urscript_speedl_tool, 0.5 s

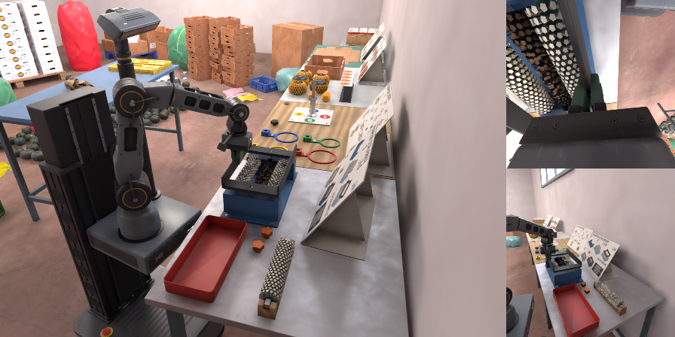R -62 623 1130, -2 100 0, -96 -2 28, 6. Base. Camera 757, 0 51 86, 100 1 0

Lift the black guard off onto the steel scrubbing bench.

speedl(in_tool([0.117, -0.029, -0.068, 0.02, 0.00, 0.00]), a=5)
rq_move(255)
set_base([0.000, 0.000, 0.000])
